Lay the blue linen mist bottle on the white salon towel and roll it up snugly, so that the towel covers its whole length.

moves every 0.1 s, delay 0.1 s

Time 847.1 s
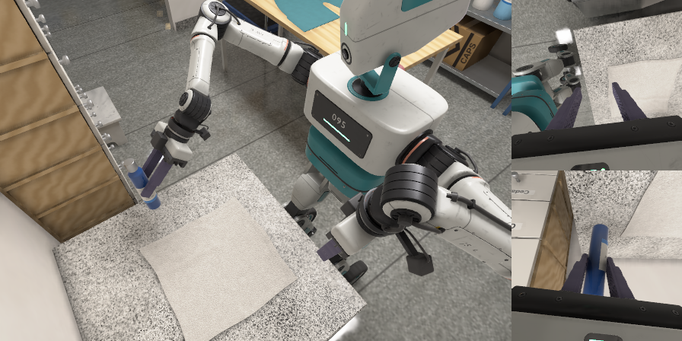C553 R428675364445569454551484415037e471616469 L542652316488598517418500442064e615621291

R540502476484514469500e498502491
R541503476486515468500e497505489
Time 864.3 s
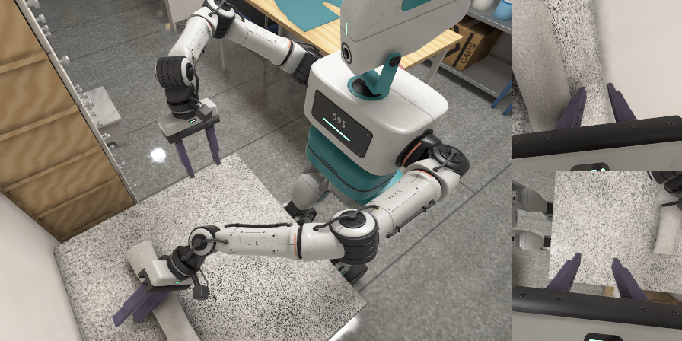C553 R468666375511598483417500444065e474609460 L428695290430554453456416470045e548641316

hold
hold
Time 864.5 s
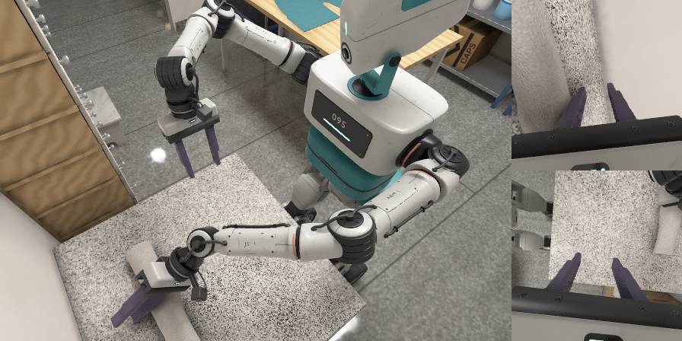C553 R468666375512598483417500444065e474609460 L427695290430554453456416470044e548642317

hold
L499498500
L499492500
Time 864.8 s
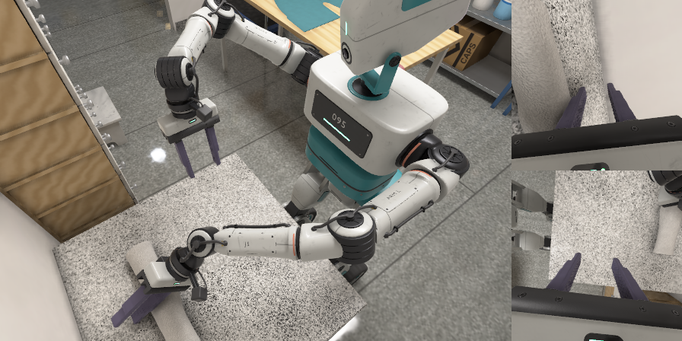C553 R468666375512598483417500444065e474609460 L427695290430554453456416470045e548642317

L503479502
L510467505500500500510e512476491
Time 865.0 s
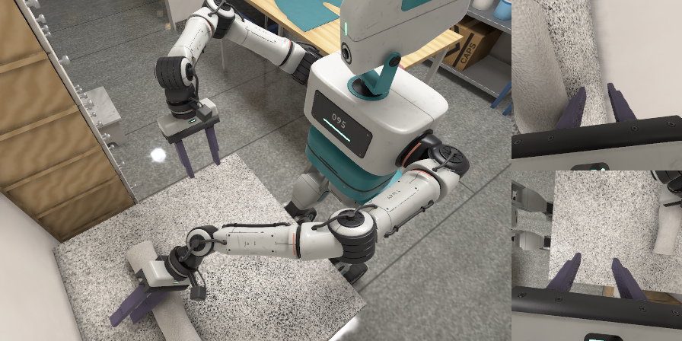C553 R468666375512598483417500444065e474609460 L427693290430554453455416470045e548641317

L524464509e521467484
L536467511500500500524
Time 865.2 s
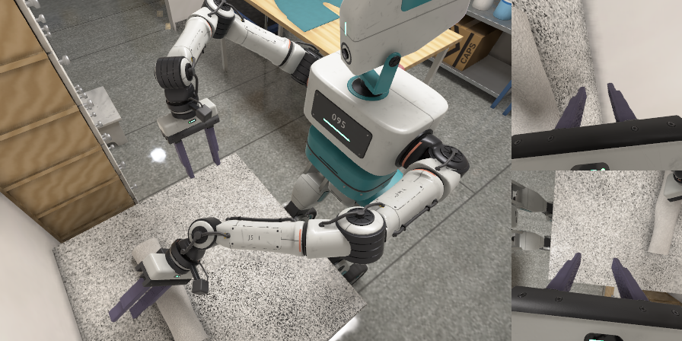C553 R468666375512598483417500444065e474609460 L430685291430553453456415470045e550636315

L544471512
L547474513500500500522
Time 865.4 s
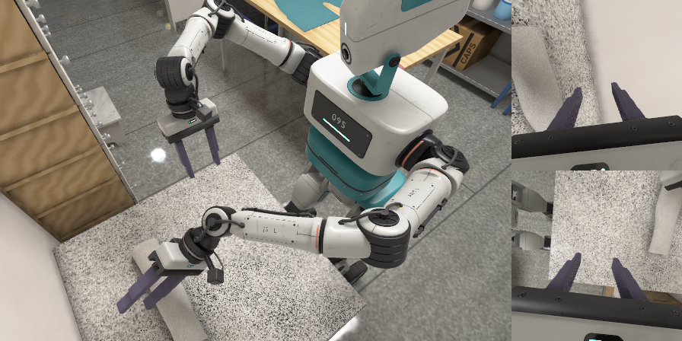C553 R468666375512598483417500444065e474609460 L439677294429553453456415471069e557629310

L549476514e537475482
L547477513500500499506e536477486
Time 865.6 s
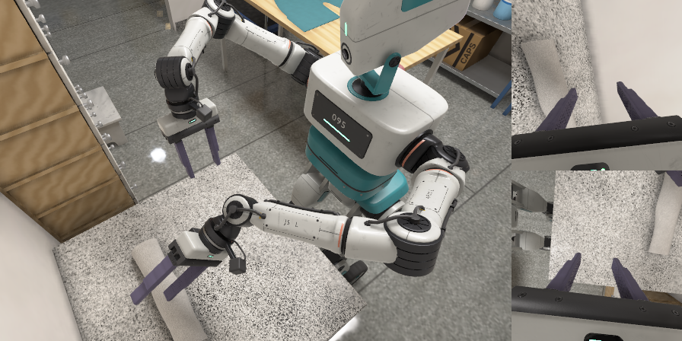C553 R468666375512598483417500444065e474609460 L450672297429552453456415471083e565623305

L538482510e528483491
L526489507
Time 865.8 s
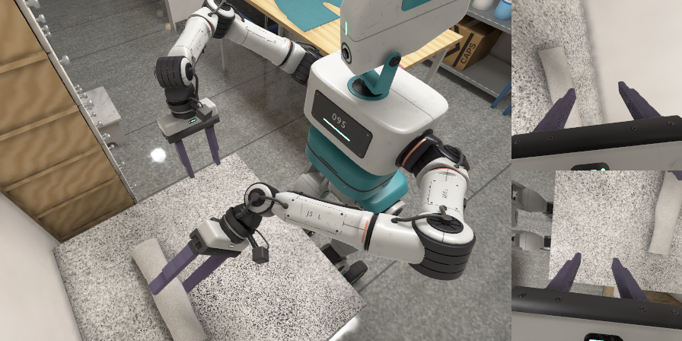C553 R468666375512598483417500444065e474609460 L458668299429552453456415471089e573618302

L513495503
hold
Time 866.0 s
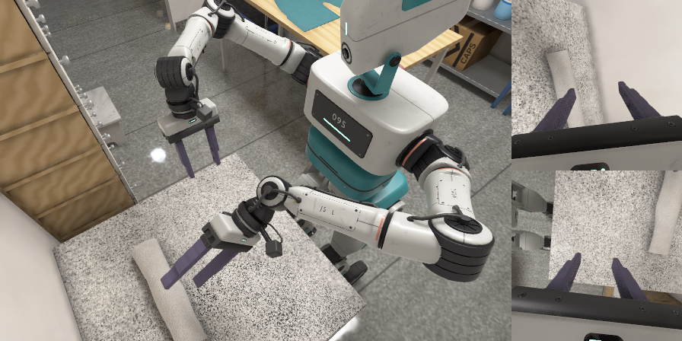C553 R468666375512598483417500444065e474609460 L464665301429553453456415471090e578616300

hold
hold
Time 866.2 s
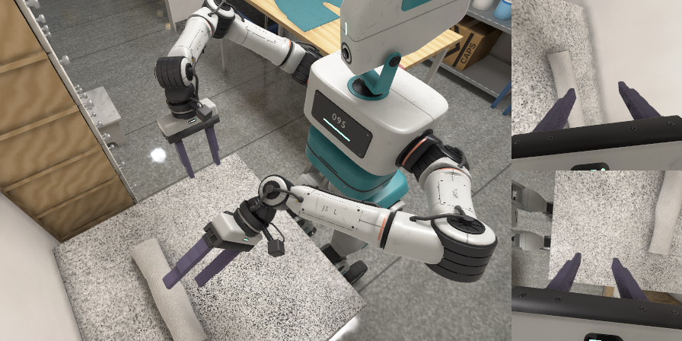C553 R468666375512598483417500444065e474609460 L465665301429553453456415471090e578615300

hold
hold
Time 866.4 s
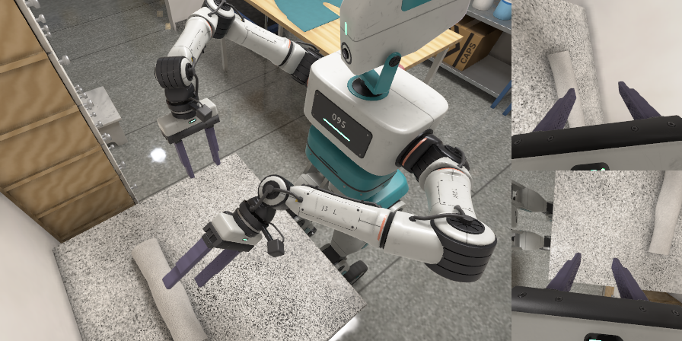C553 R468666375512598483417500444065e474609460 L465665301430553453456415471090e578615300

hold
hold
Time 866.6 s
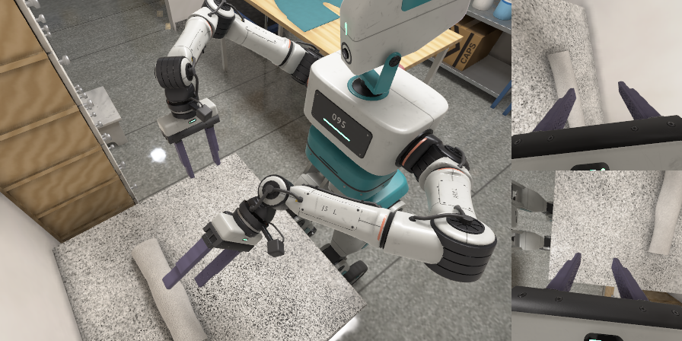C553 R468666375512598483417500444065e474609460 L465665301430553453456415471090e578615300

hold
hold
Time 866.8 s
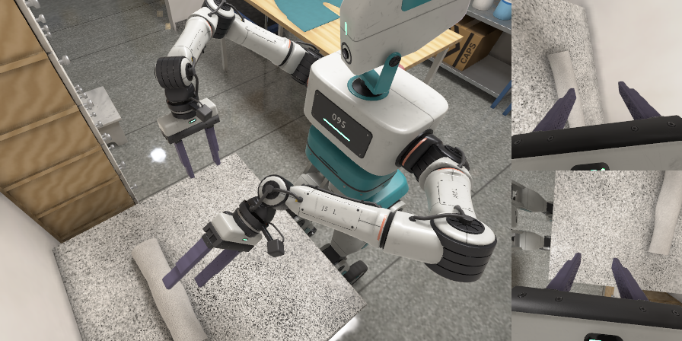C553 R468666375512598483417500444065e474609460 L465665301430553453456415471090e578615300

hold
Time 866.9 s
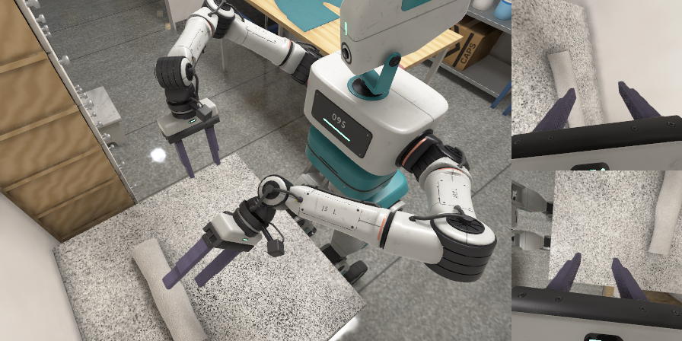C553 R468666375512598483417500444065e474609460 L465665301430553453456415471090e578615300

hold
hold
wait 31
done
